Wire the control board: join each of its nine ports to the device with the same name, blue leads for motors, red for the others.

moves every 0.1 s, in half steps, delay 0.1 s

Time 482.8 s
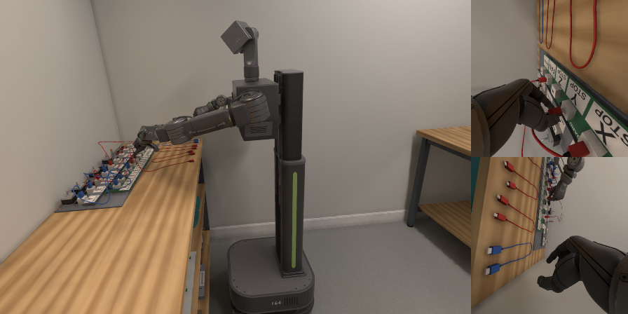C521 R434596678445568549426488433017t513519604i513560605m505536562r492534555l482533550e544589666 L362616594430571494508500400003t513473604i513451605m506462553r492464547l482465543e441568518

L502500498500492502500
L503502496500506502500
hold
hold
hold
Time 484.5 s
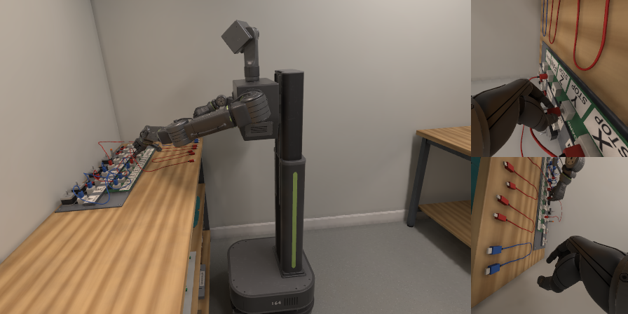C521 R434596678445568549426488433017t513519604i513560605m505536562r492534555l482533550e544589666 L362616593430571493515504401001t511470603i513451605m506462553r491464547l482465543e442570518

hold
Lt509470484
hold
hold
L501506496t509471485i507531482
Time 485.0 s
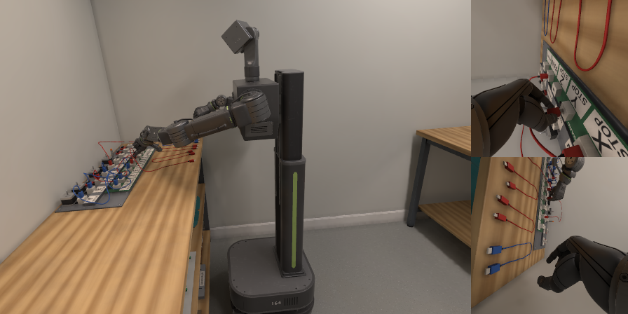C521 R434596678445568549426488433017t513519604i513560605m505536562r492534555l482533550e544589666 L363616593430571493515505401001t510470603i513451605m506462553r491464547l482465543e442571517

L501502496t509472486i507530483
L500500498
L500498498t508473487i506529485
hold
Lt507473487i506528485
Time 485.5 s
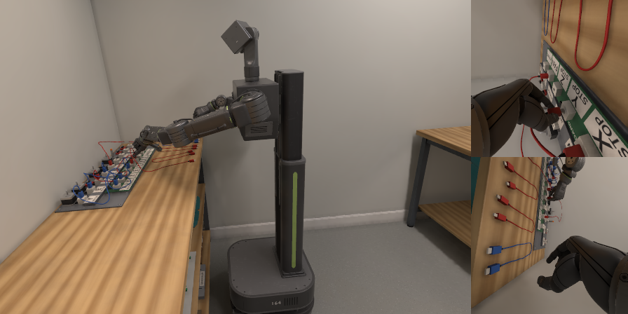C521 R434596678445568549426488433017t513519604i513560605m505536562r492534555l482533550e544589666 L362616593430571493515505401002t512471604i513451605m506462553r491464547l482465543e442571517

Lt506474487
hold
hold
hold
hold
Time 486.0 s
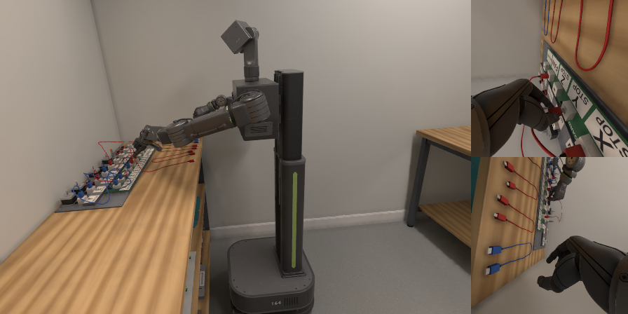C521 R434596678445568549426488433017t513519604i513560605m505536562r492534555l482533550e544589666 L362616593430571493515505401002t514471604i513451606m506462553r491464547l482465543e442570517

hold
hold
L500500498492508501500t504477490i505526487
L500496498486516500500t503481493i504522490
L502494498486518500500t503484494i504519492e496490510
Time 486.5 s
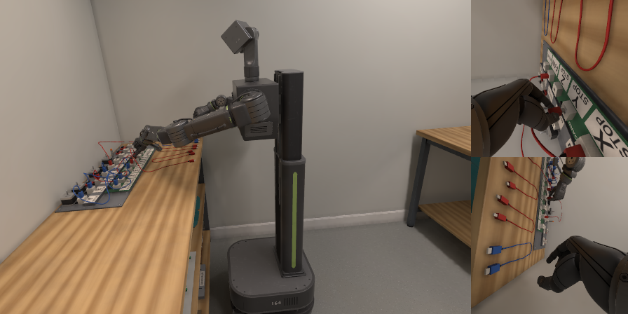C521 R434596678445568549426488433017t513519604i513560605m505536562r492534555l482533550e544589666 L362616593430571493515504401002t514471604i513451606m506462553r491464547l482465543e442570517

L502494498t503486495i503517493
L502492498t501491497i502511496
L502492498t500496499i501506498
Lt499496499m500500501r500501501l500500501
L504494499m500500502l500501501
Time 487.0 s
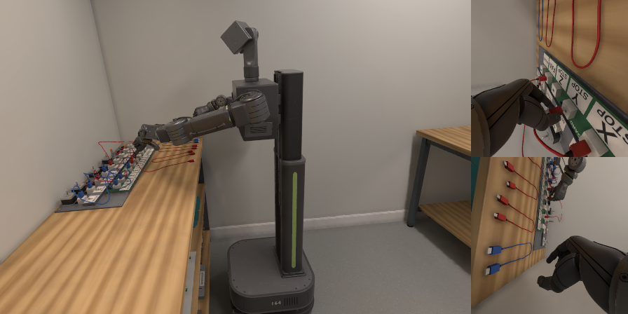C521 R434596678445568549426488433017t513519604i513560605m505536562r492534555l482533550e544589666 L362615593430571494507498400004t515473604i513451606m506462553r491464547l482465543e441569518

Lr500501502l500501502
Lm500501502
L502498498i501505499l501500501
Lt499495499r500500501
Lm500500501
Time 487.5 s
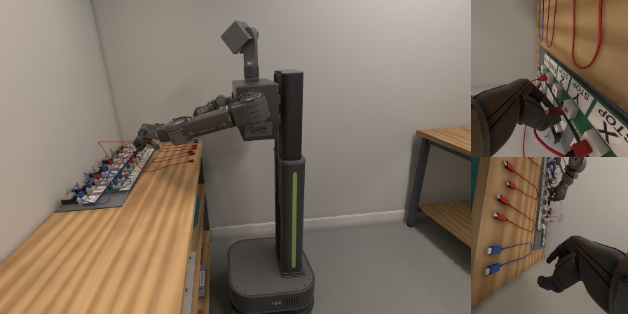C521 R434596678445568549426488433017t513519604i513560605m505536562r492534555l482533550e544589666 L362614594430571494507498400004t515473604i513450606m506463555r491465549l482466545e441569518

hold
L502500498501502508500l500500501
L501500496499504518500
L501502496498506522500
L503504496499506518500
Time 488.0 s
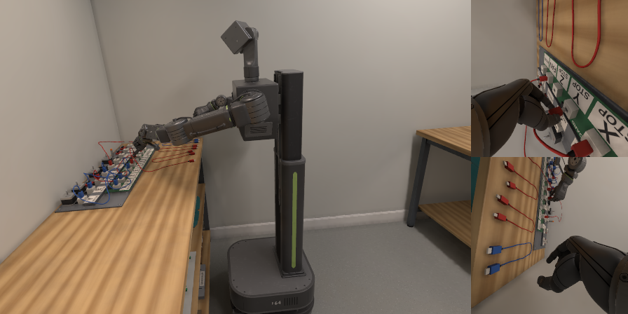C521 R434596678445568549426488433017t513519604i513560605m505536562r492534555l482533550e544589666 L362615594426567494506498400004t514473605i513450606m506463556r491465550l482466546e441570516

L502506498
L502506498
L502506498500506502500
L503504496500516500500
L503502496
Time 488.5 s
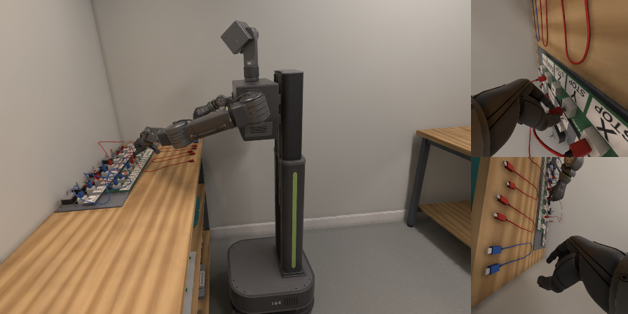C521 R434596678445568549426488433017t513519604i513560605m505536562r492534555l482533550e544589666 L362616594422562497503498400004t514473605i513450606m506463556r491465550l482466546e442571516

L502502498500500500500
L502502500500482500500t500494498i501507497
L501502504500470500500t500493498i501508497m500500499r500500499l500500499
Lt501492498i501509497r500500498l500500498
L500500500502492500500t501490497i501510497m500500498
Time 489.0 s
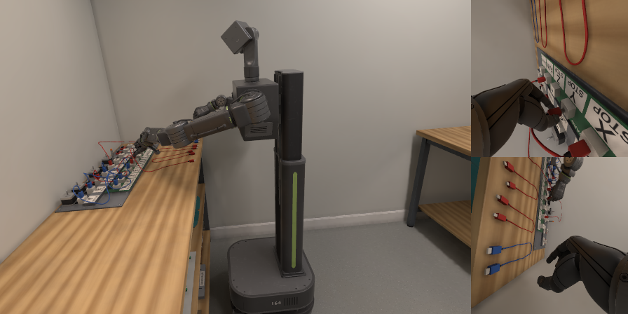C521 R434596678445568549426488433017t513519604i513560605m505536562r492534555l482533550e544589666 L362616594422563495505498400004t513473604i513451605m506463556r491465550l482466546e442572516

L501500496502506500500t502489497i502510497r500499498l500499498
Lm500499498
hold
hold
hold
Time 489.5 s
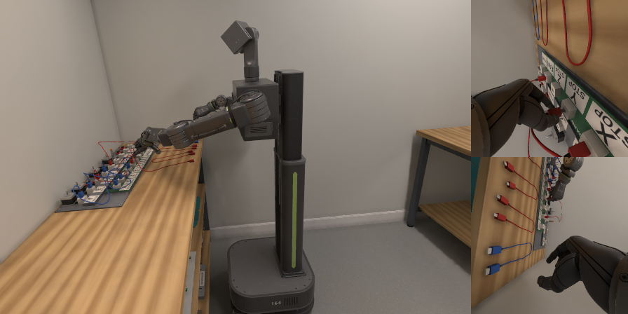C521 R434596678445568549426488433017t513519604i513560605m505536562r492534555l482533550e544589666 L362616594422563494506498400004t512473604i514451606m506462554r491464547l481465543e442572517

hold
L501500496500502500500
L501498494500504500500
L501496494
L503494496
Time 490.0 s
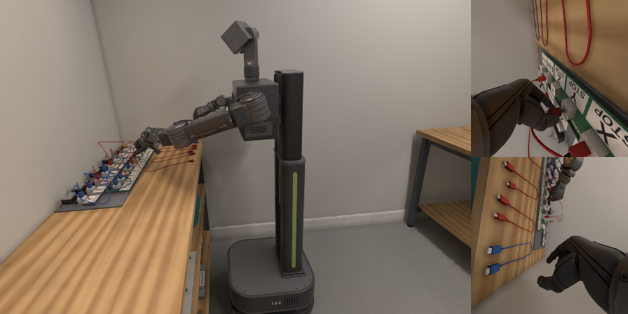C521 R434596678445568549426488433017t513519604i513560605m505536562r492534555l482533550e544589666 L362616594422563495505498400004t513473604i514451606m506462553r492464547l481465543e442572516

hold
L502492498t502493498i501507497
Lt502496499i500505499m500500501r500500501l501500501
Lm500501502r500501502l501501502
Lt500495499
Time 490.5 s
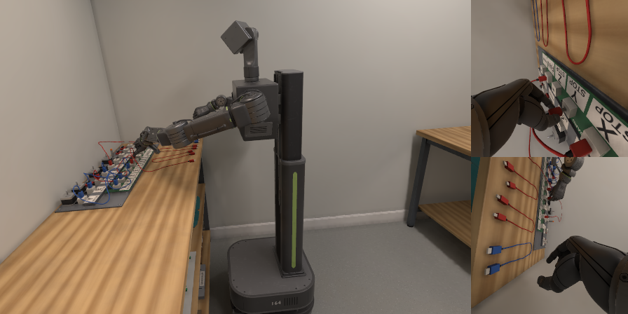C521 R434596678445568549426488433017t513519604i513560605m505536562r492534555l482533550e544589666 L362615594422563496504498400004t514473604i514450606m506462554r492464548l481465543e442571516

Lm499500502
hold
hold
L504500499501498494500
L504500499502498488500
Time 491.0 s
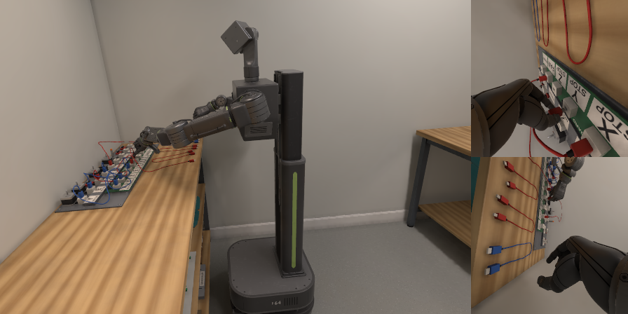C521 R434596678445568549426488433017t513519604i513560605m505536562r492534555l482533550e544589666 L362615594422563496504498400004t514473605i513450606m505463556r492465549l482466545e442571516

L502500498502498488500
L502502498501502492500
L503502496501510496500
L503504496500518498500
L503502496500508500500
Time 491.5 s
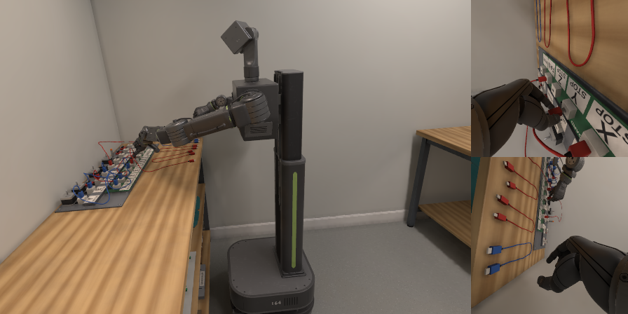C521 R434596678445568549426488433017t513519604i513560605m505536562r492534555l482533550e544589666 L362616594426567497504499400004t514473605i513450606m505463556r492465549l482466545e441570517

L502504498500490500500
L502502502500474500500t500494498i501507497r500500501l500500501
L502502502500470500500t500493498i501508497
L502500500502484500500t501492498i502509497m500500499r500500499l500500499
L502500498502502502500t501491497m500500498
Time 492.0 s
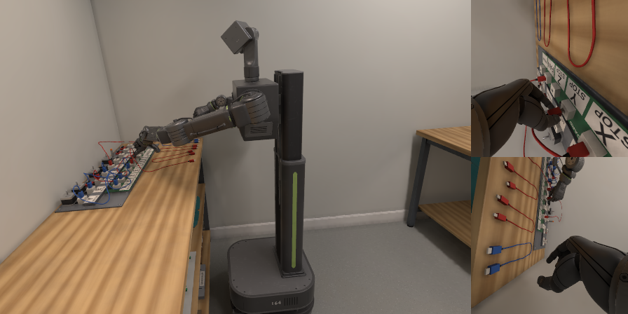C521 R434596678445568549426488433017t513519604i513560605m505536562r492534555l482533550e544589666 L362616594427568493509499400004t513473604i513451606m505463556r492465550l482466546e442570518

Lt502490497i502510497r500499498
L501500496500508500500t502489497i501511496m500500498r500499498l500499499
Lt502490497l500499499
hold
L502500498m500500499
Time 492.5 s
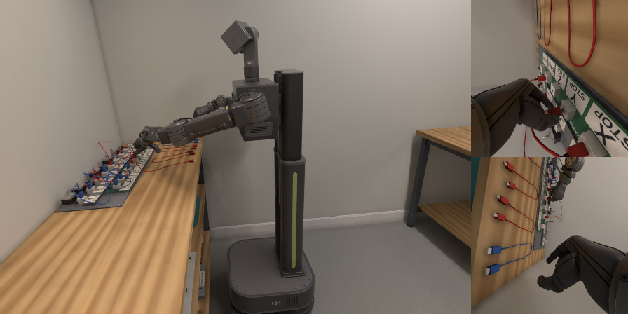C521 R434596678445568549426488433017t513519604i513560605m505536562r492534555l482533550e544589666 L362616594426567494507499400003t513473604i513451606m505462554r492464548l481465544e442570518

hold
L503500496502506500500
L503500494506516501500
hold
L503500494506500503500
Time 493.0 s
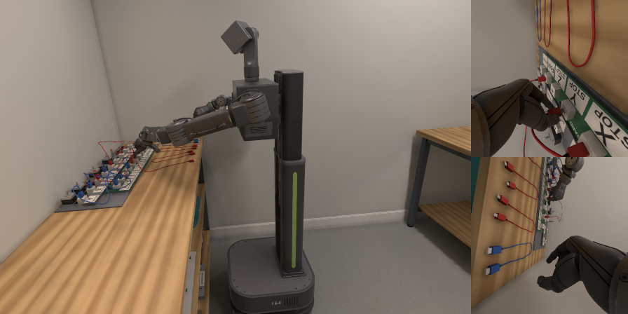C521 R434596678445568549426488433017t513519604i513560605m505536562r492534555l482533550e544589666 L362616594426567497504500400003t513473604i513451605m505462553r492464547l481465543e441570517

L502500498502482500500
L502502502502470500500
L502500502
L500500498500492502500
L501502496500506502500e496488499
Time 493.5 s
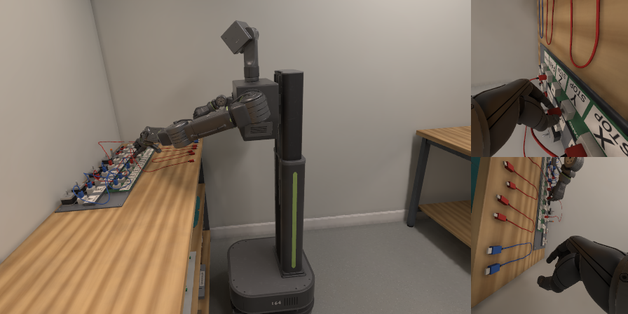C521 R434596678445568549426488433017t513519604i513560605m505536562r492534555l482533550e544589666 L362616594426567493512502401003t512473604i513451605m505462553r492464547l481465543e442572517

Le496488497
hold
hold
hold
hold
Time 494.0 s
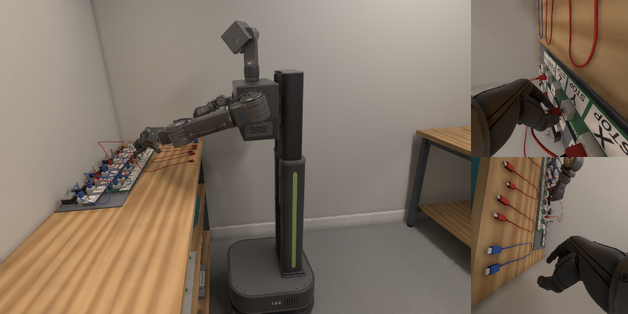C521 R434596678445568549426488433017t513519604i513560605m505536562r492534555l482533550e544589666 L362617594426567495509502400003t512473604i513451605m505462553r492464547l481465543e442570517

L503502496502500500500t503481493i503518492m500500501
Lt505471486i506528484
L501504494504500501500t505468483i504532480
L499506492506496501500t506469484i502533479m500500499
L499506492508494501500
